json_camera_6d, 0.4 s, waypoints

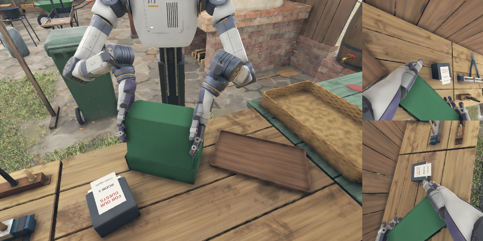R -109 -7 595, 79 61 -10, -59 79 14, 30, tips 55 104 74, 27 143 97, 5 154 101, -18 146 96, -39 120 89. L -18 8 575, -90 33 27, -33 -94 6, 30, tips 56 -104 74, 26 -143 97, 5 -153 101, -17 -146 96, -39 -121 87. Base. Camera 605, -2 -75 -66
{"right": {"position": [-0.109, -0.007, 0.595], "rotation": [-0.167, 0.052, -0.985, -0.593, 0.793, 0.142], "gripper": 0.030, "thumb": [0.055, 0.104, 0.074], "index": [0.027, 0.143, 0.097], "middle": [0.005, 0.154, 0.101], "ring": [-0.018, 0.146, 0.096], "little": [-0.039, 0.120, 0.089]}, "left": {"position": [-0.018, 0.008, 0.575], "rotation": [-0.273, 0.034, -0.961, -0.330, -0.942, 0.060], "gripper": 0.030, "thumb": [0.056, -0.104, 0.074], "index": [0.026, -0.143, 0.097], "middle": [0.005, -0.153, 0.101], "ring": [-0.017, -0.146, 0.096], "little": [-0.039, -0.121, 0.087]}, "base": [0.000, 0.000, 0.000]}

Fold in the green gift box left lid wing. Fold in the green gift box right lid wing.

{"right": {"position": [-0.099, -0.007, 0.630], "rotation": [-0.067, -0.096, -0.993, -0.612, 0.790, -0.035], "gripper": 0.029, "thumb": [0.056, 0.104, 0.074], "index": [0.027, 0.143, 0.097], "middle": [0.004, 0.153, 0.102], "ring": [-0.018, 0.141, 0.101], "little": [-0.039, 0.122, 0.087]}, "left": {"position": [-0.012, 0.008, 0.610], "rotation": [-0.315, -0.133, -0.940, -0.271, -0.936, 0.223], "gripper": 0.029, "thumb": [0.055, -0.104, 0.075], "index": [0.026, -0.143, 0.097], "middle": [0.004, -0.152, 0.103], "ring": [-0.019, -0.140, 0.102], "little": [-0.040, -0.122, 0.086]}, "base": [0.000, 0.000, 0.000]}
